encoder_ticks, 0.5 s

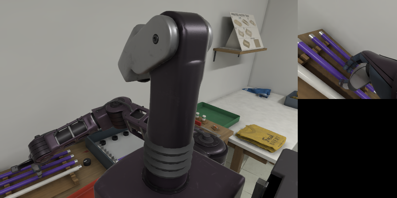R joints 90 9 -111 80 49 -66 95, 599 43 46, 8 -1 -100, 99 -9 8, 24, tips 12 21 104, 20 58 105, 6 58 105, -9 34 55, -18 33 50. Torso joints 654. Base. Camera -77 179 591, 63 -68 -38, -72 -69 4
3075,2145,784,2961,2602,1301,3123,24,12,21,104,20,58,105,6,58,105,-9,34,55,-18,33,50,654,0,0,2048

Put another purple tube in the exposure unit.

3053,2141,778,2947,2582,1311,3130,25,12,21,104,20,58,105,6,58,105,-9,34,55,-17,33,50,654,0,0,2048
